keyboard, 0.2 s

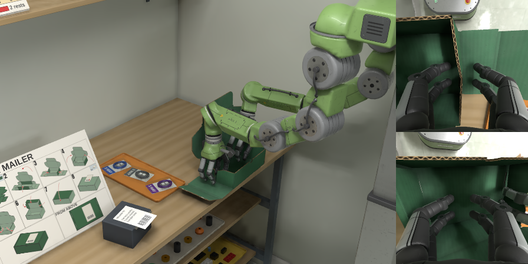R 182 1046 1764, -18 95 -26, -57 -31 -76, 29, tips 19 -22 147, 18 23 146, -18 23 147, -18 -22 146. L 87 1061 1641, 6 100 -1, -64 3 -77, 42, tips 18 29 146, 18 -29 146, -18 -29 147, -18 29 147. Base. Camera 1091, 1 47 88, 100 -3 0

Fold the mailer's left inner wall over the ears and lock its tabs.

R> a1 f20 s1 k1 j1
